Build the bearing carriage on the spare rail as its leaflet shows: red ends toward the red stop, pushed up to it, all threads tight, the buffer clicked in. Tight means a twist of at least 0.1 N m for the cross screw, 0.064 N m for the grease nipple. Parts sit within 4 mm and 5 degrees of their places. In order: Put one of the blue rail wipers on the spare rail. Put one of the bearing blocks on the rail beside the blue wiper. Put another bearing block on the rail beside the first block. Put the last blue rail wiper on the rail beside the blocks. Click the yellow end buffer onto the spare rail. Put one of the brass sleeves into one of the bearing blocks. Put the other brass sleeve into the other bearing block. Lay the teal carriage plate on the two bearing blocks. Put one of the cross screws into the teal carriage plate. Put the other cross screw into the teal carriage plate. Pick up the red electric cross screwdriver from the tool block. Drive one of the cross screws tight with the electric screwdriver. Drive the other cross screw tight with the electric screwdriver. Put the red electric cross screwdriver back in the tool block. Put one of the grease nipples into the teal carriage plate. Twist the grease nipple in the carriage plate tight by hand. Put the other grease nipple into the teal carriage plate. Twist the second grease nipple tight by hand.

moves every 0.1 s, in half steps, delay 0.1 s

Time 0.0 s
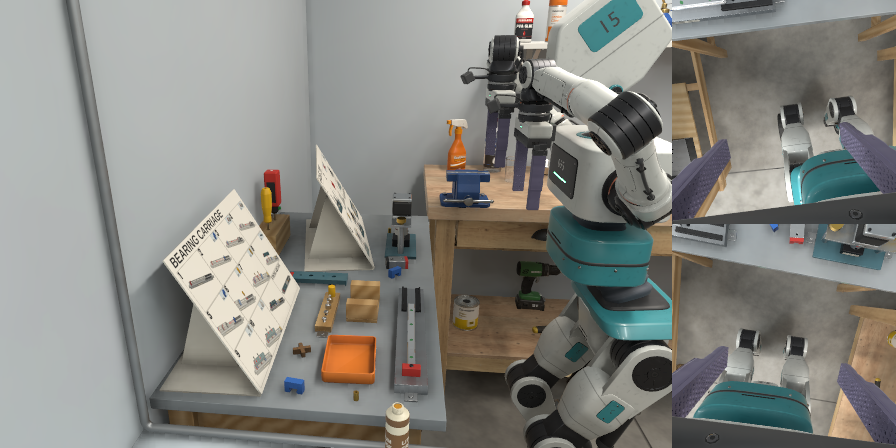C520 R601582582500600500509500600128e623528653 L606593535500600500509500600128e615539461

hold
R500494500 L500494500
R500482500e500482500 L500482500e500482500
R500466500e500464500 L500466500e500464500
R500454500e500456500 L500454500e500456500
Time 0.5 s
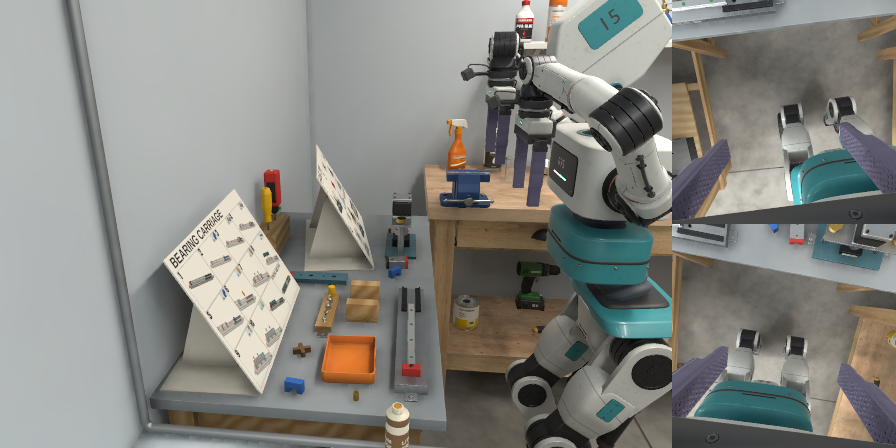C520 R601577582500600500509500600128e623524653 L606588535500600500509500600128e615535461

R500448500e501456499 L500448500e501456501
R500454500e501458499 L500454500e501458501
R500462500e500460500 L500462500e500460500
R500464500e499462501 L500464500e500460500
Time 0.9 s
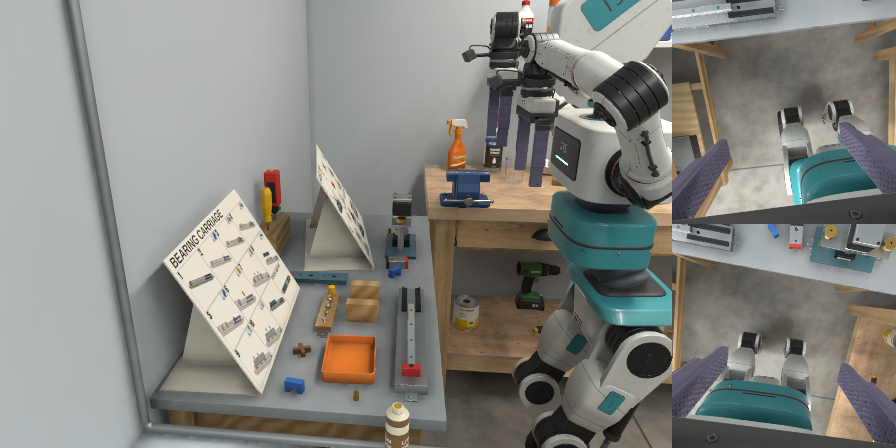C520 R601567582500600500509500600128e623515652 L606578535500600500509500600128e615526461

R500472500e497462503 L500470500e499464499
R500486500e497476503 Le499478499
L500498500
hold
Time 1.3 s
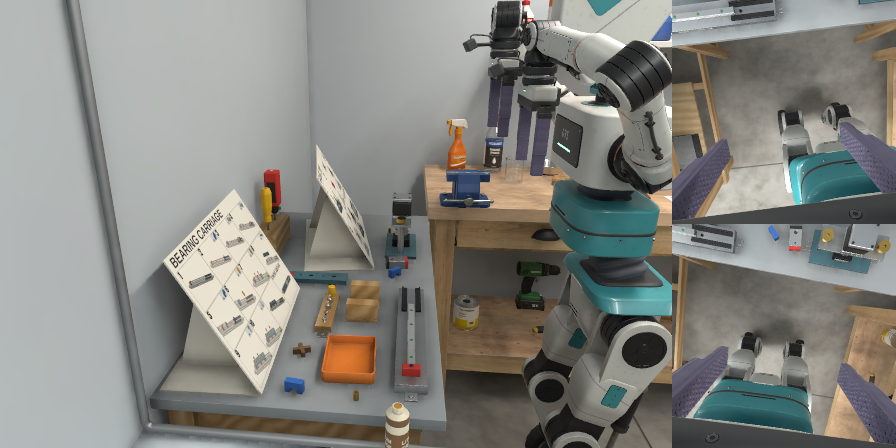C520 R601563582500600500509500600128e623509653 L606574535500600500509500600128e615520461

hold
hold
L484514504500486500460
L466530511500468500460
L446546516500448500460
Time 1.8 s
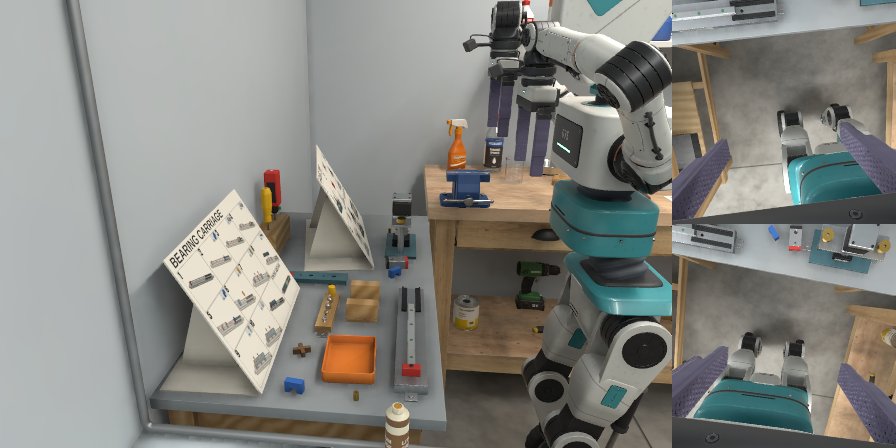C520 R601563582500600500509500600128e623509653 L603576535500600500501500600126e614521462

L432560519500434500460e477502522
L425566523500428500462e474500528
L425568526501426501500e470502535
L426570533500428503500e465502542
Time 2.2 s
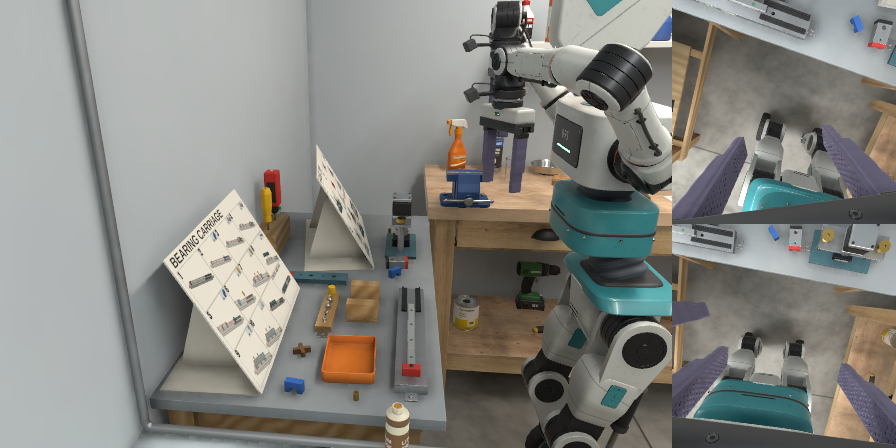C520 R601563582500600500509500600128e623509653 L589590540501600500453501588086e607521469

L429570536500430503500e462504550
L431570541501432501500e461508554
L433572543501432501500e461512560
L433572543500434503500
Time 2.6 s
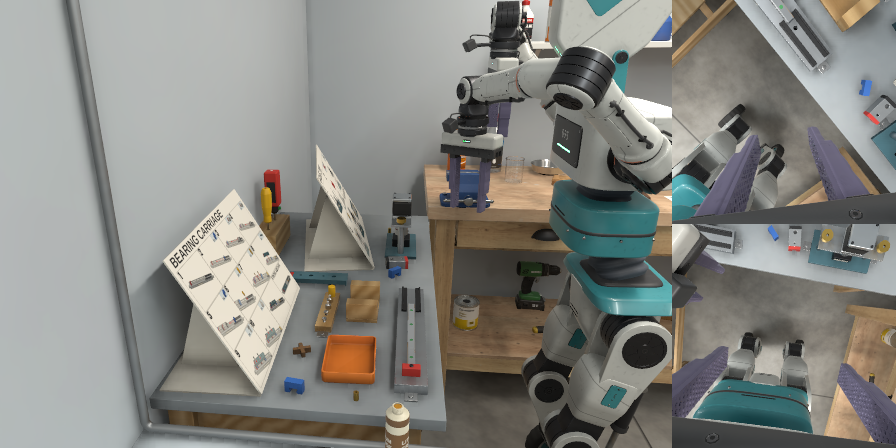C520 R601563582500600500509500600128e623510653 L573605548501600500415501552056e598523481

L433570546500434503500
L433570546500434503500
L434572544501434501500
L434572544503432503500
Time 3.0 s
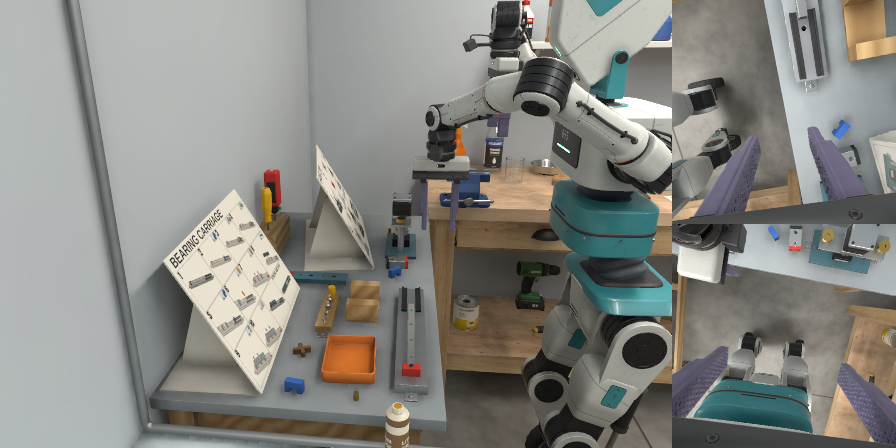C520 R601563582500600500509500600128e623510653 L559621558501600499400501504056e589530497

L433570546501432504500
L433570546500434503500e471562567
L437568541501438501500e475568563
L454558530501456501500e484558546
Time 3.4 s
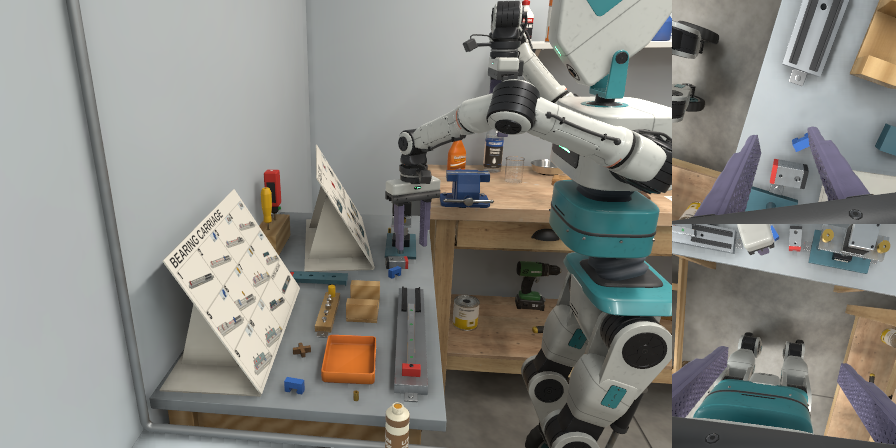C520 R601563582500600500509500600128e623509653 L544637567501600499411501455056e583544512

L474544519500474503500e491544525
L487524510501488504500
L496508504
hold
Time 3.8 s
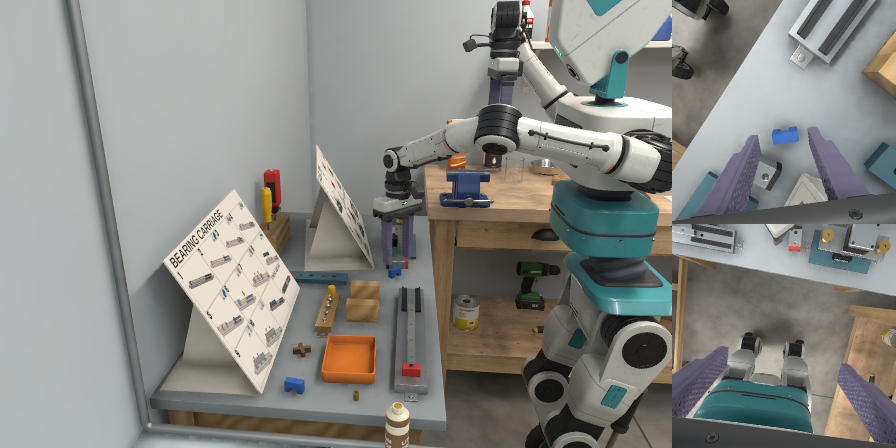C520 R601563582500600500509500600128e623509653 L539645571500600500420500440056e582550515

L500500500500500500500
hold
hold
L500518500
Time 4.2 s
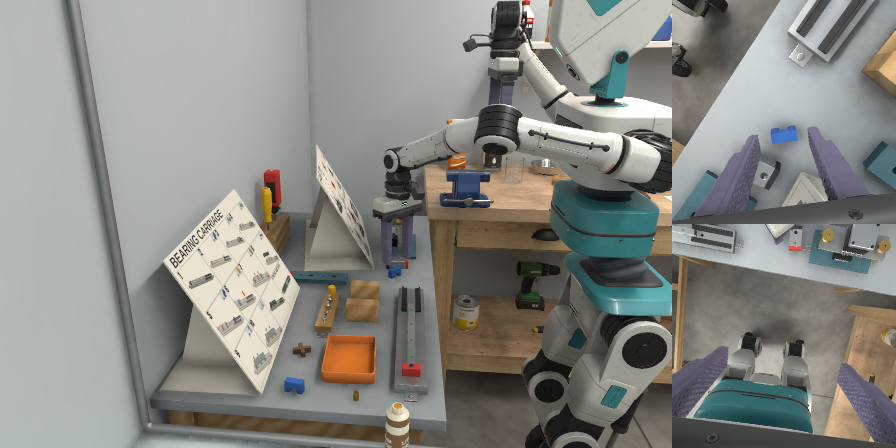C520 R601563582500600500509500600128e623509653 L539645571500600500420500440056e582550516

L501538499500498500500
L501544499
L500536500
L500520500e497518497
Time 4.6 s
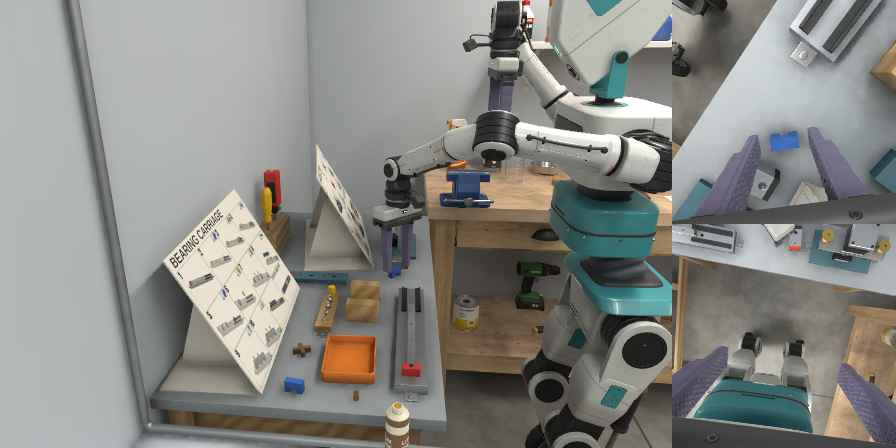C520 R601563582500600500509500600128e623509653 L539653570500600500421500439056e581555517

hold
hold
L499500501500500500460
L499500501500500500460
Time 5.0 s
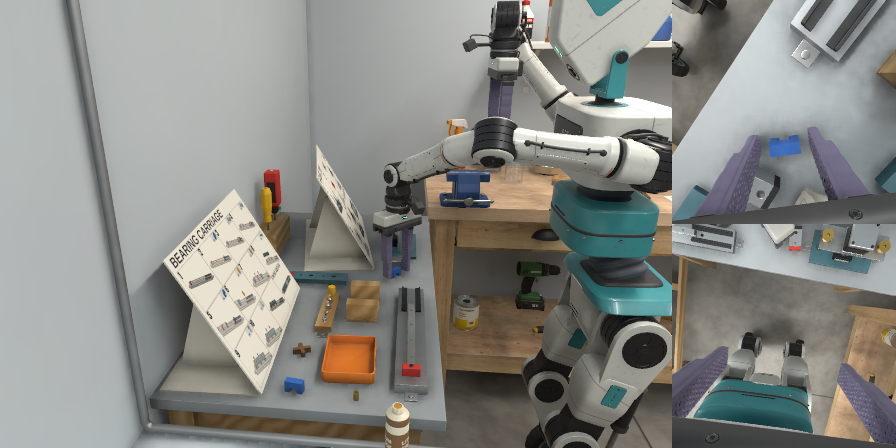C520 R601563582500600500509500600128e623509653 L539654570500600500421500439056e581556516

L500500500500500500460
L501500499500500500460
L500500500500500500490
L500500500500500500490
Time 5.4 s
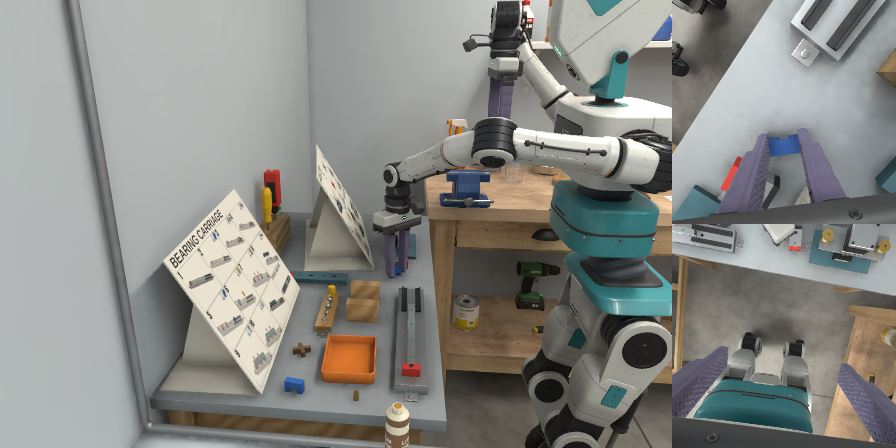C520 R601563582500600500509500600128e623509653 L539654570500600500421500439033e581556516

L500500500500500500490
hold
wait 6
L500478500
L500456497500496500500
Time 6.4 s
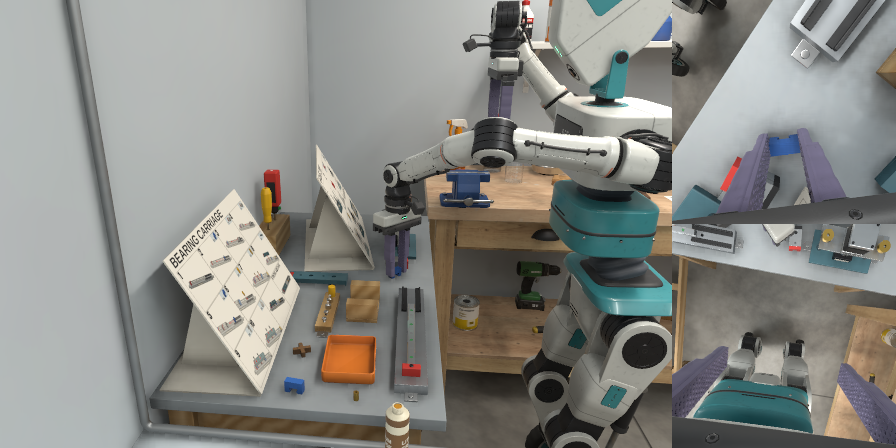C520 R601563582500600500509500600128e623510653 L539653570500600500421500439033e581555516

L502444482500474500500
L505444465500448500500
L505456453500432500500
L507474449500426497500e506478452
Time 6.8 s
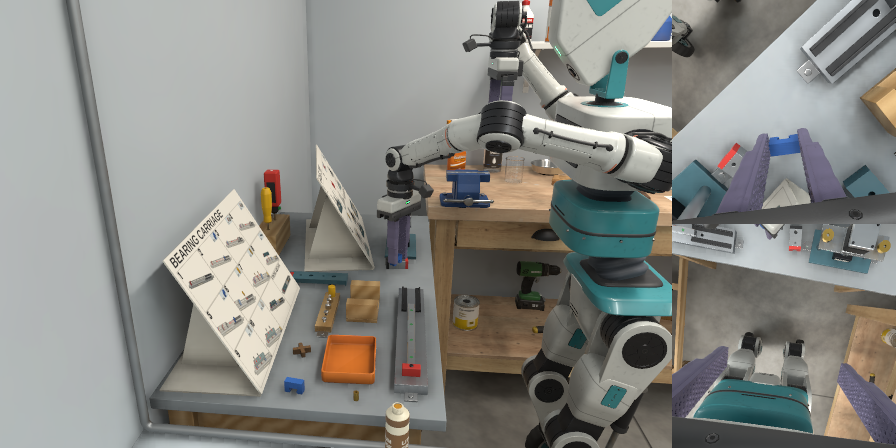C520 R601563582500600500509500600128e623510653 L540641564499600500446499416033e583545508

L505486451500426497500e505488453
L504490449500426500500e505492451
L504494449499426501500e506492455
L505500451499426499500e506500455
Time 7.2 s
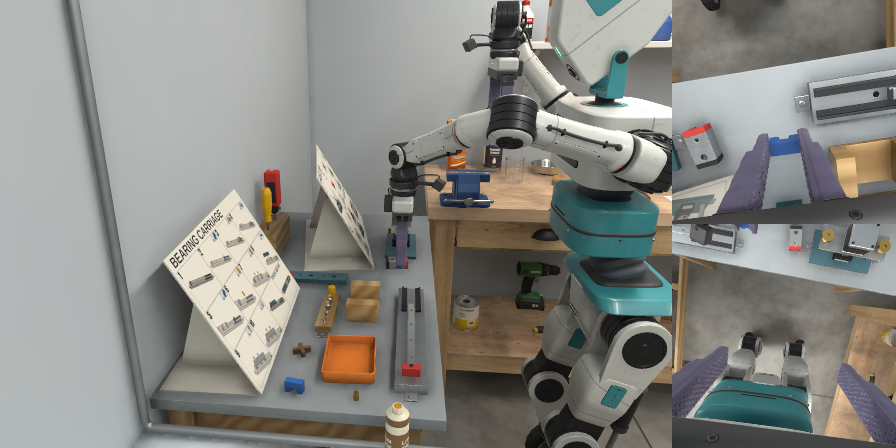C520 R601563582500600500509500600128e623510653 L541639553499600500500500400033e584543497

L504500449499426499500e506502458
L504500449500424500500e511498456
L507500449500426500500e511502454
L505500451499426499500e511504456
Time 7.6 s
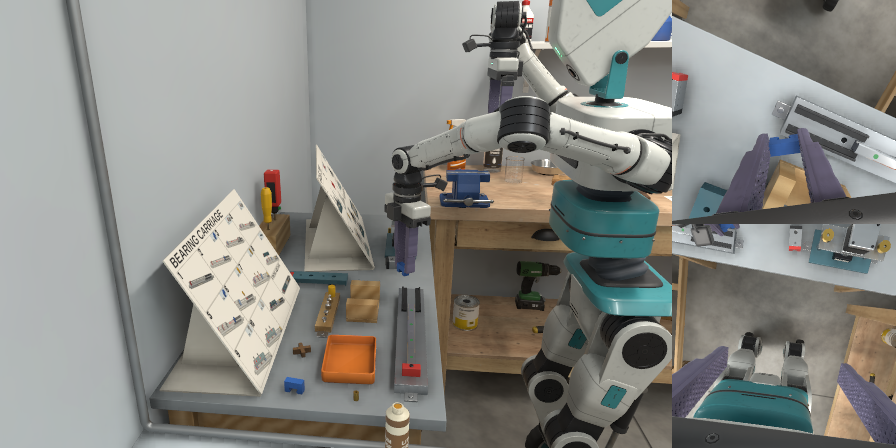C520 R601563582500600500509500600128e623510653 L542639541500600500555500416033e586543487

L505504451499426499500e511510456
L504506449500426500500e513508456
L505510451500426500500e513514456
L505516453499430499500e513518459
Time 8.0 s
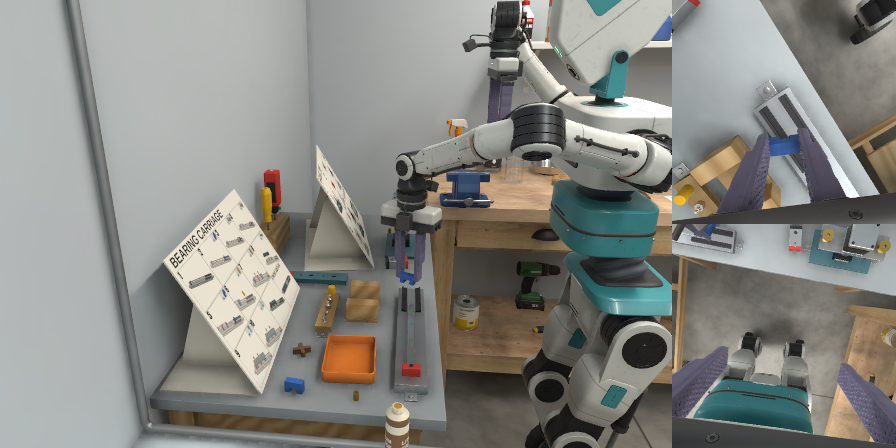C520 R601563582500600500509500600128e623510653 L543640530500600500591500459033e589546477

L503526463499446499500e507514476
L500528477500466500500
L500518492500484500500
hold
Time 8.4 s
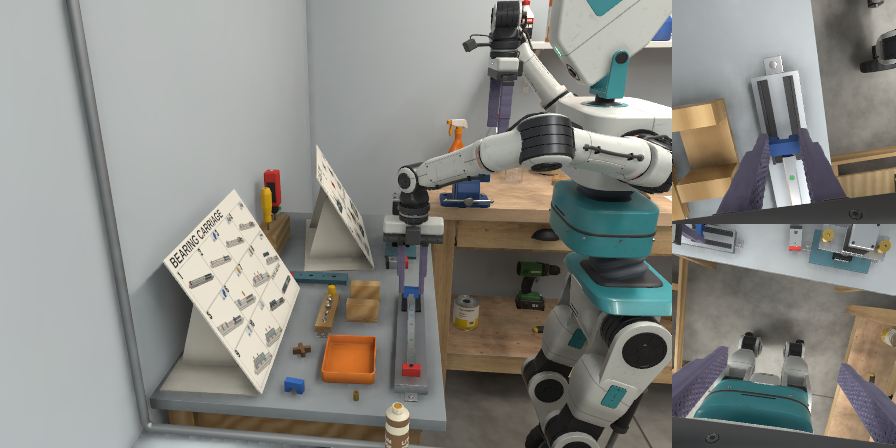C520 R601563582500600500509500600128e623510653 L543645525500600500599500487033e590548474

hold
L500500500
L500502500
L500510500
L500518497
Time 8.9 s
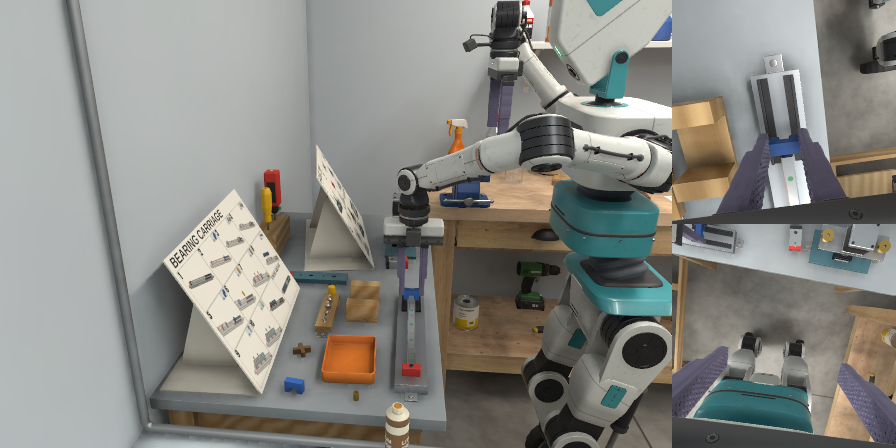C520 R601563582500600500509500600128e623510653 L543646525501600500599499487033e589549474

L500516492500498503500
L497510486e503514486
L497502483500500500500e506518480
L498502480e506514483
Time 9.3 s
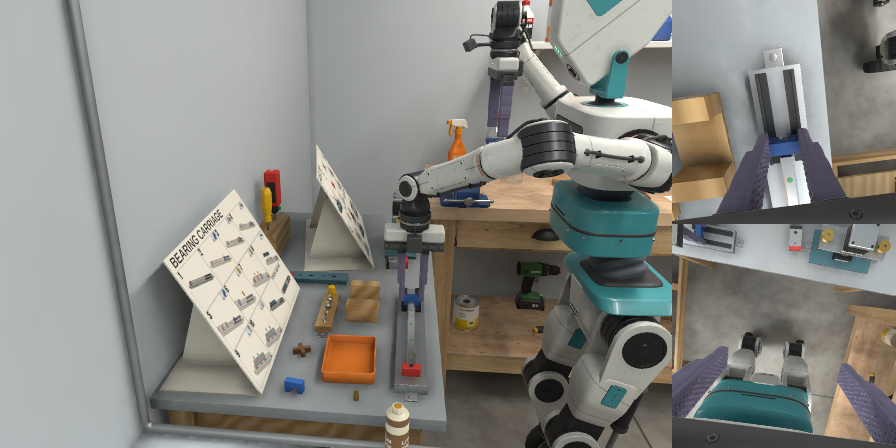C520 R601563582500600500509500600128e623509653 L543648522500600500599500488033e590551471

L498502480
L499502482
L499502487
hold
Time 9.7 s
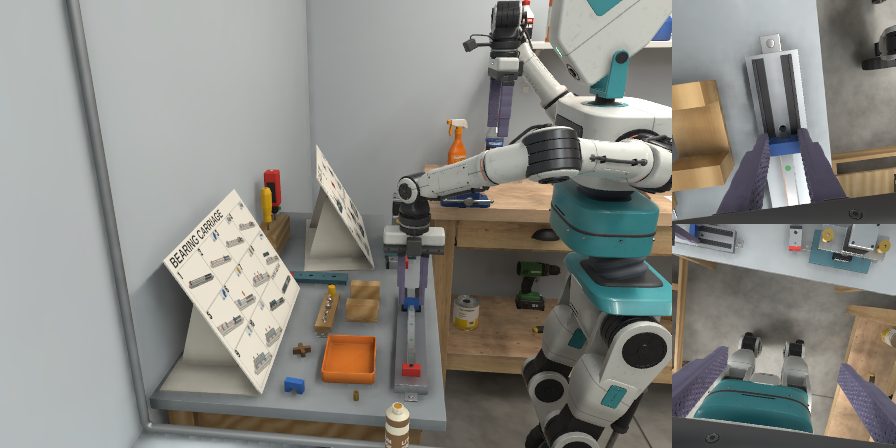C520 R601563582500600500509500600128e623509653 L542648519500600500599500488033e591552469

hold
hold
L498502477
L494502450
L491502425
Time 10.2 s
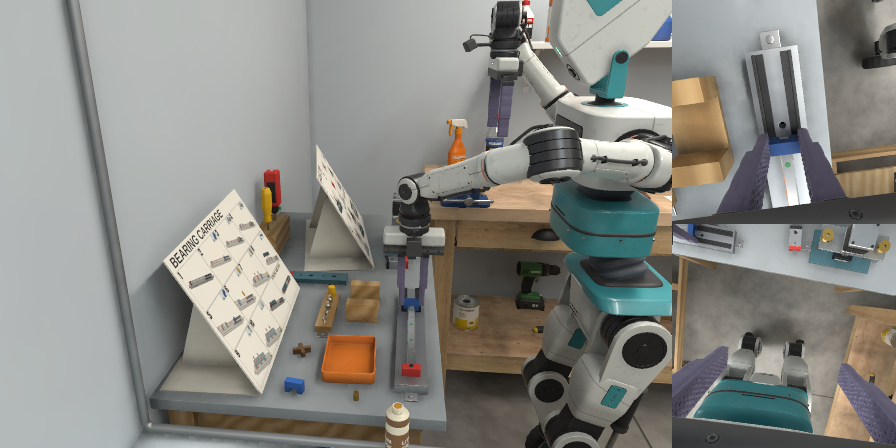C520 R601563582500600500509500600128e623509653 L542648515500600500599500488033e593553466

L489502411
L488502404
L489502402e535518455
L488500401e533520460
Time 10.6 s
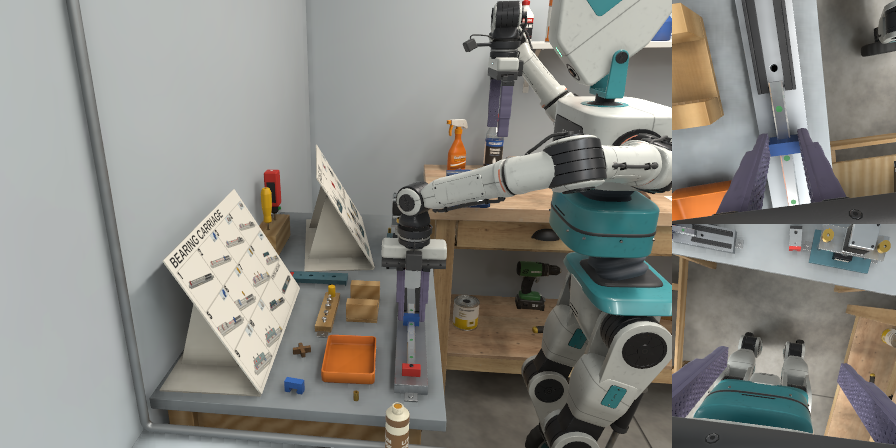C520 R601563582500600500509500600128e623510653 L539648496500600500599500488033e600556456

L489500402
L489500405
L489500408
L493500426
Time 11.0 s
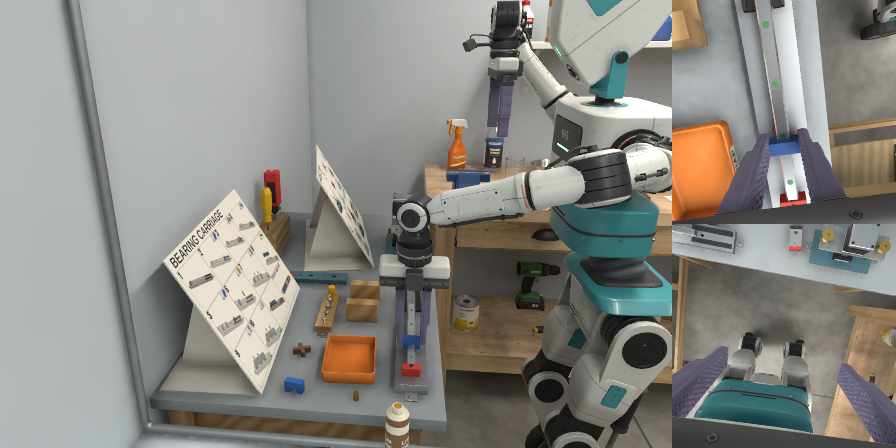C520 R601563582500600500509500600128e623510653 L537648474500600500599500488033e605559450

L494500448
L496500465
L498500477
L499500487
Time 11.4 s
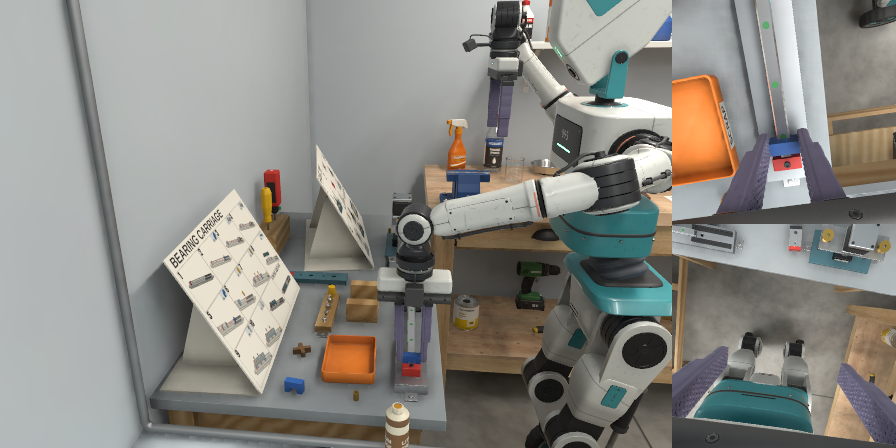C520 R601563582500600500509500600128e623510653 L535648463500600500599500488033e606560449

hold
hold
L501500499500500500519
hold
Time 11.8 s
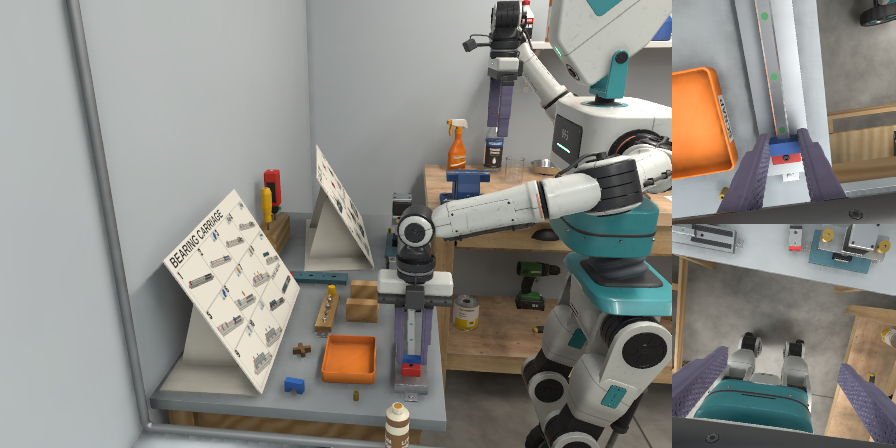C520 R601563582500600500509500600128e623510653 L535648462500600500599500488033e607560449

hold
hold
hold
hold
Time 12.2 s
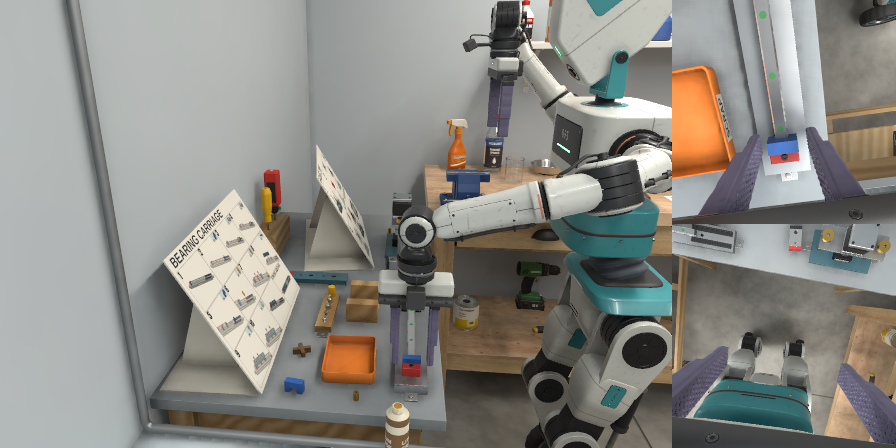C520 R601563582500600500509500600128e623510653 L536648462500600500599500488052e607560448

hold
hold
hold
L499482501
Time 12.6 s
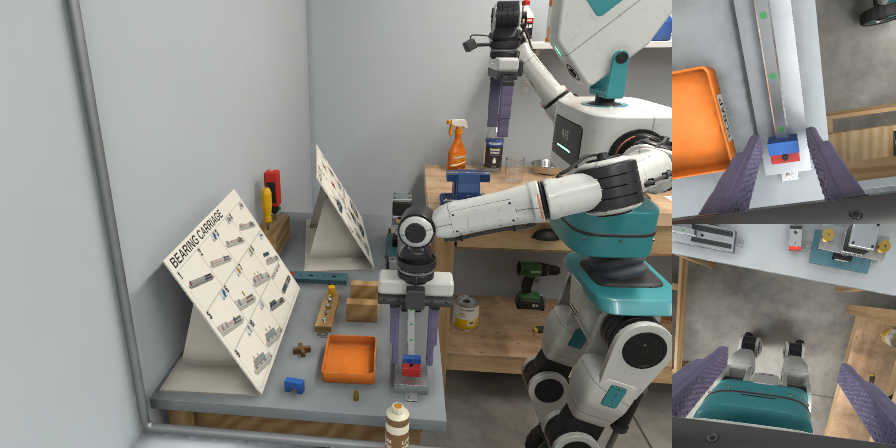C520 R601563582500600500509500600128e623510653 L535648462500600500599500488052e607560449

L499462499500504500528
L502446490497522500500
L503438483496542501500
L502436479497556500500
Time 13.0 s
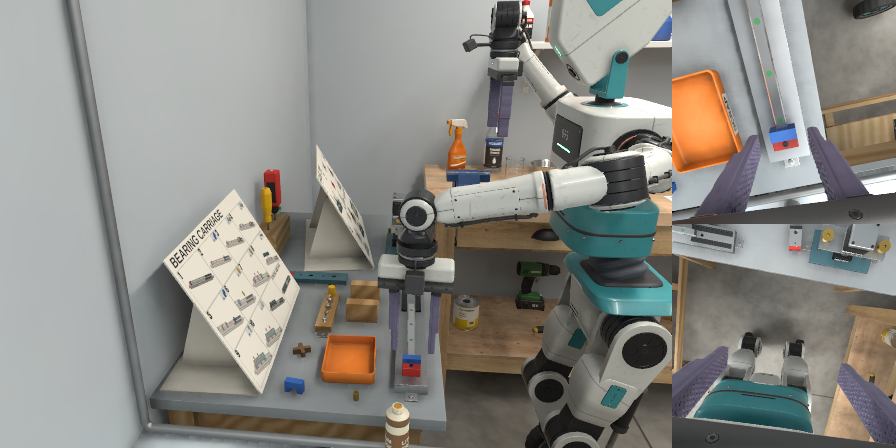C520 R601563582500600500509500600128e623510653 L536637460499600499596501471077e609556447

L502440473497564500500
L500444472496566501500e513482493
L502444473494566500500e513478496
L503444475496566499500
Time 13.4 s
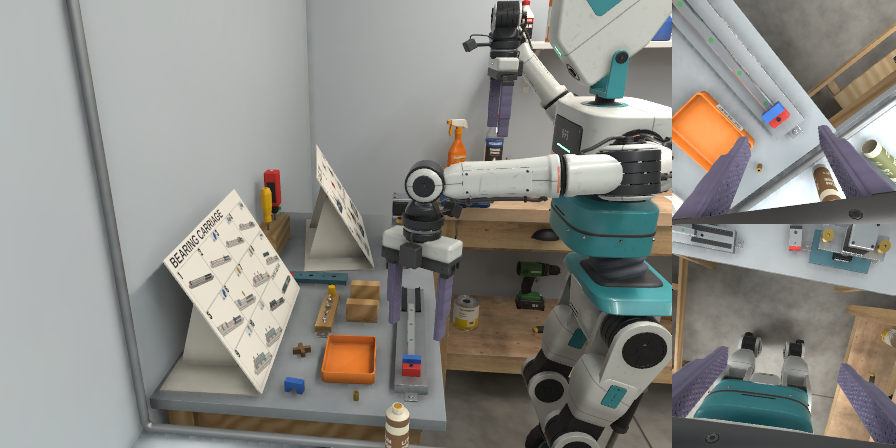C520 R601563582500600500509500600128e623509653 L536624454497600496570499429080e612553446

L503448475496562499500
L502458479496548499500
L500470486496534499500
L499486493497518500500
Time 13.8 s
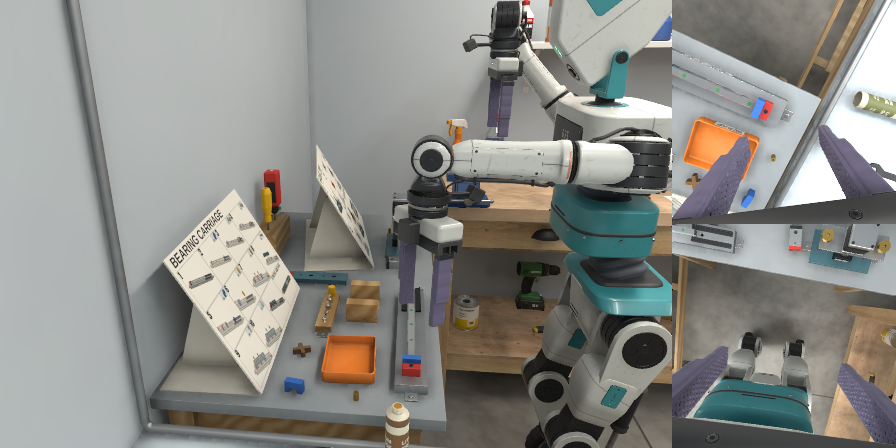C520 R601563582500600500509500600128e623510653 L536615450496600495539497408080e613550445

hold
hold
hold
L501500501 B501500498
B503500490
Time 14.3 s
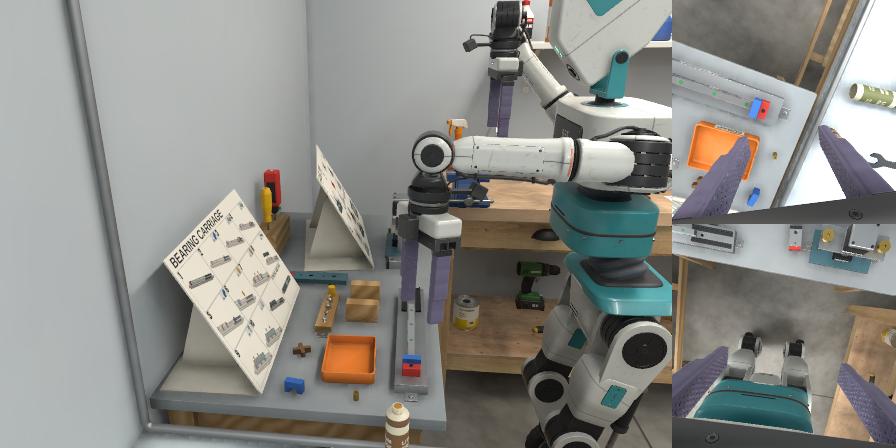C520 R601563582500600500509500600128e623510653 L536614450496600494537496407080e613550445

B506500479
L497500503 B510500468
B513499458
B516499449
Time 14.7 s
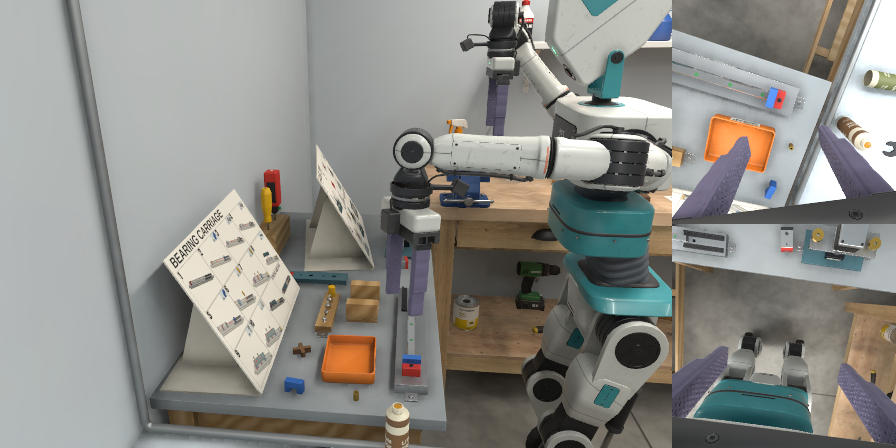C520 R599563588500600500517500599128e627509658 L525614461496600495530496405080e598550452

R500500503 L499500501 B518499442
R500500503 L497500503500502500500 B520499435
B522499429
B523499426
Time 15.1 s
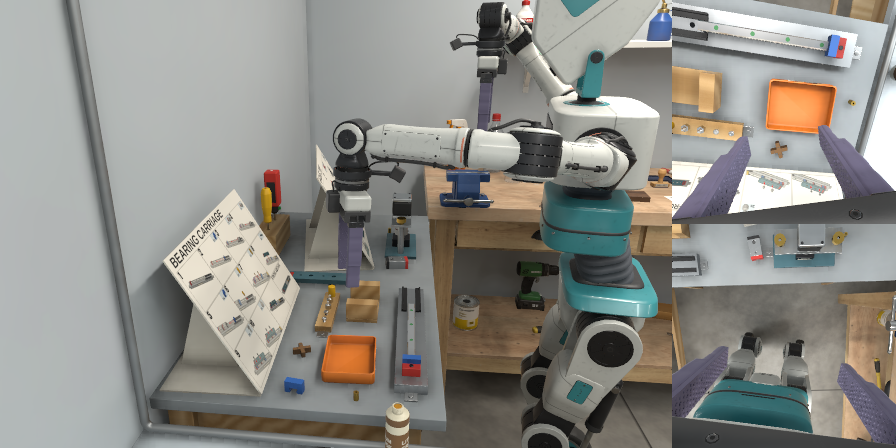C520 R596563604500600500535500594128e638510667 L499614493495600496510496401080e568550472

B523498424
B523498423
B523498423
B523498426
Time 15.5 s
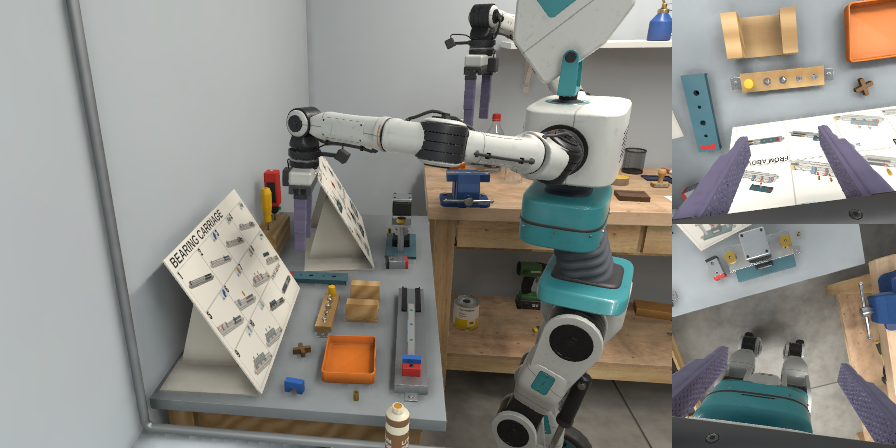C520 R597563624500600500556500583128e653510675 L477614539494600497487496401080e539550502

B522499431
B520499436
B517499442
B515499451
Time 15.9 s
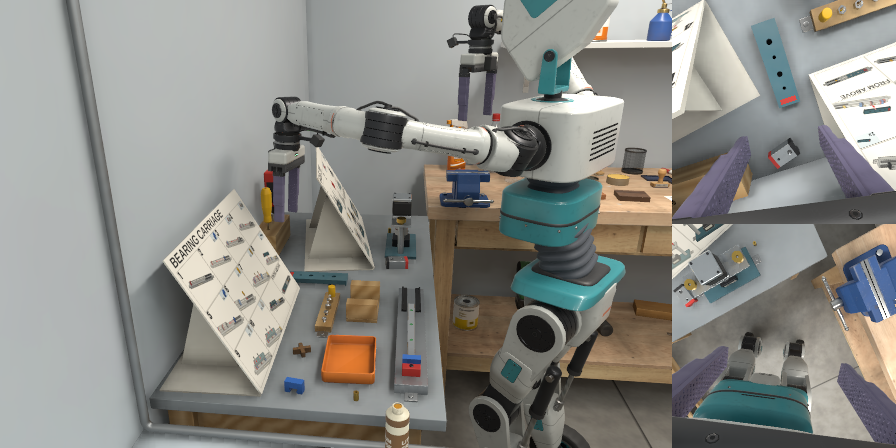C520 R602563641500600500572500569128e666510680 L466614583494600498466496406080e520550532

L501498499 B512500460
L500500497 B509500470
B506500480
R500500497 L500500497 B503500491
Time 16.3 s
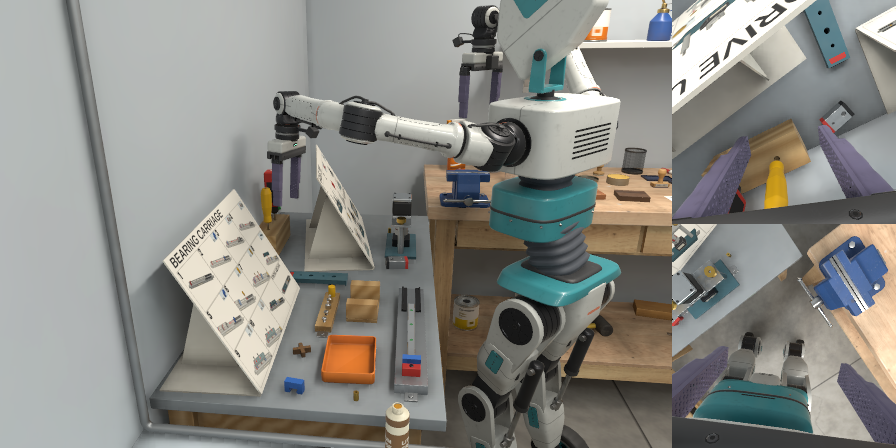C520 R606563649500600500580500561128e673510680 L465614607494600499456496410080e513550548

L500500497500498500500
hold
hold
hold
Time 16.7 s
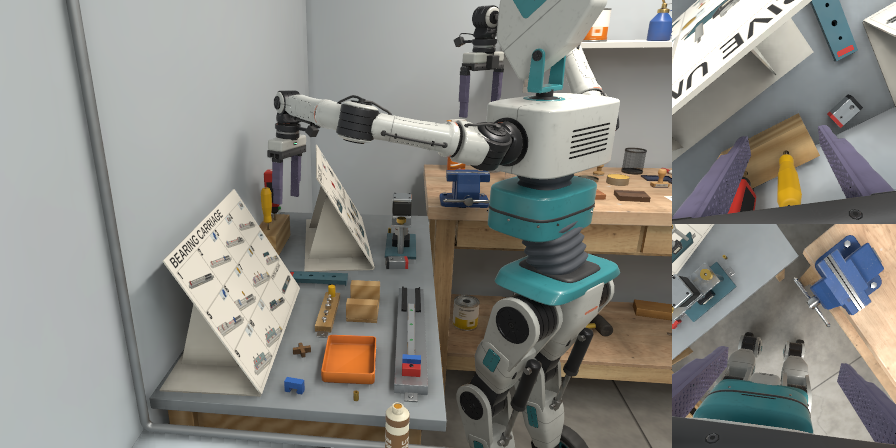C520 R606563649500600500580500560128e673510680 L465614608494600499456496410080e513550548

L494502491499516501500
L488502479499534501500
L482504467496552501500
L479504461494566503500
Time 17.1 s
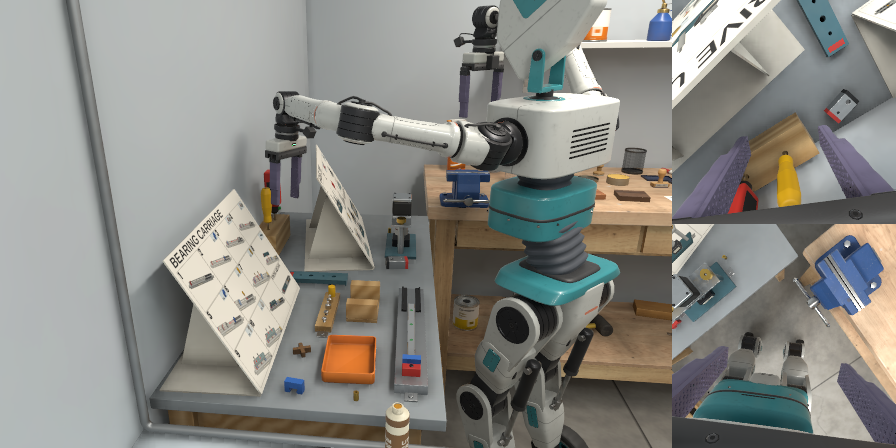C520 R606563649500600500580500560128e673510680 L463614605493600499441495420080e513552545

L478508466491572503500
L476510470491574503500
L478512474491576503500
L479516476491576503500
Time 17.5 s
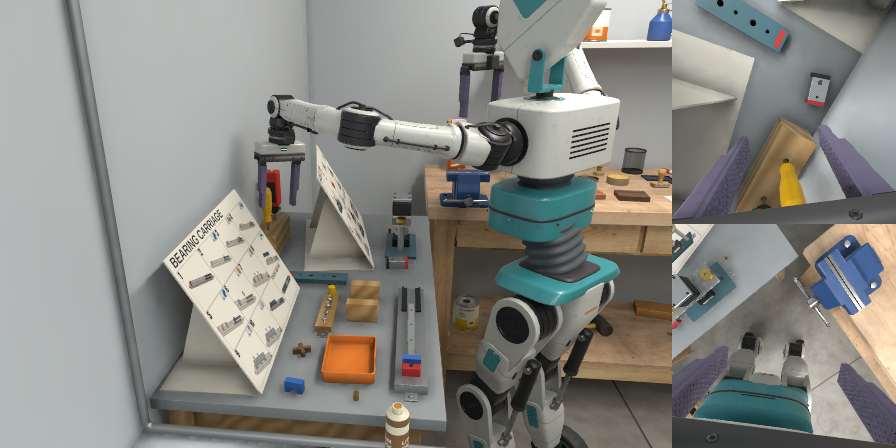C520 R606563650500600500580500560128e673510680 L458616598490599498407490463080e513554541

L481518477491574503500e503502486
L481518477489574503500
L481518477489574503500
L478518477489574503500
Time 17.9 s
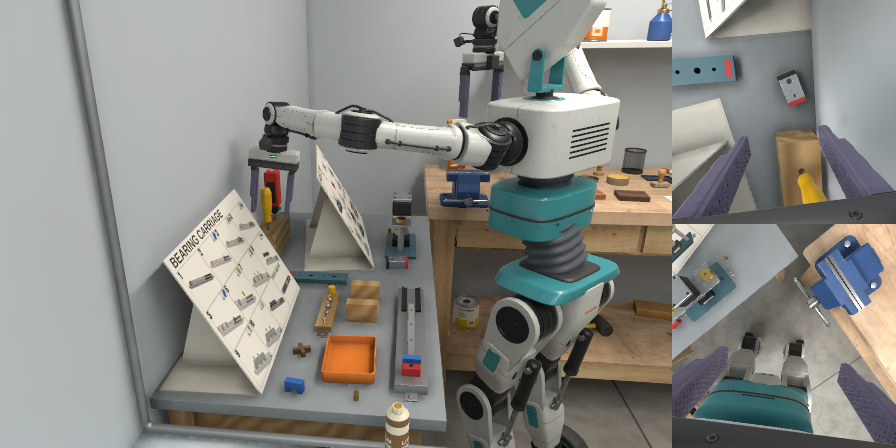C520 R606563649500600500580500560128e673509680 L453620593486599497403487521080e514555539

L478518477487574501500
L481520477486574503500
L481522477486574503500
L481528477487574501500
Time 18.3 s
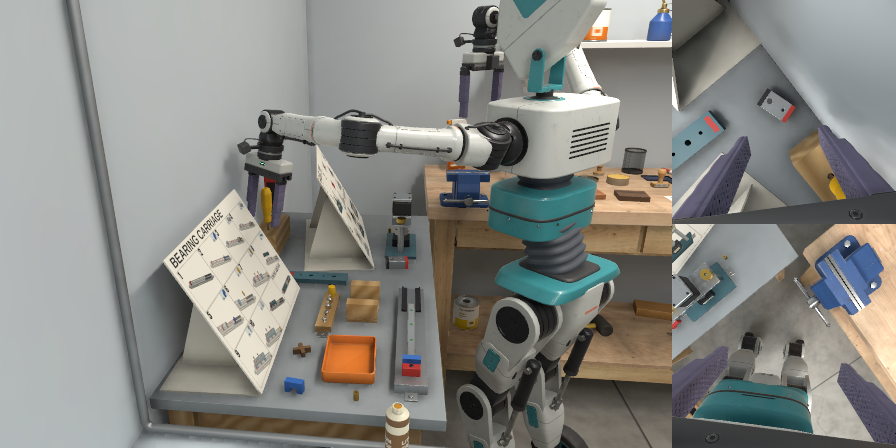C520 R606563650500600500580500560128e673509680 L449625588483598496430491571080e514557537

L479556478487570501500
L481584480486564503500
L486578486490546501500
L493556493496526501500e497506506
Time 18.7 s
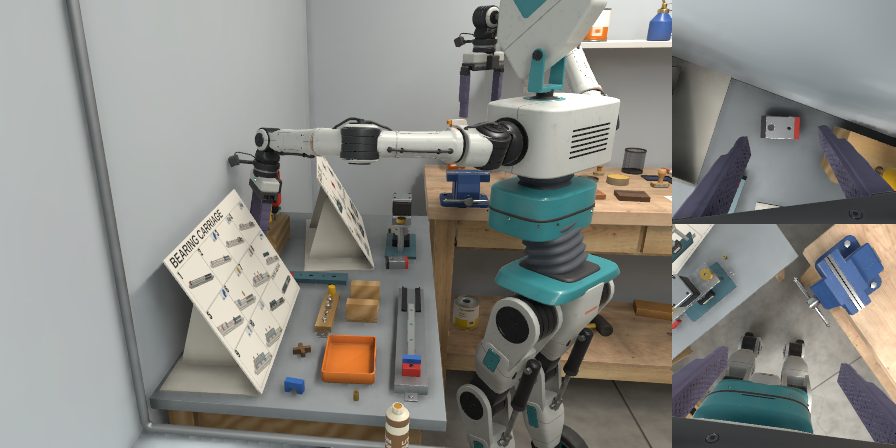C520 R606563650500600500580500560128e673509680 L445638583480598496473499596080e513562537

L497528497499512501500e499498504
Le499500501
hold
hold
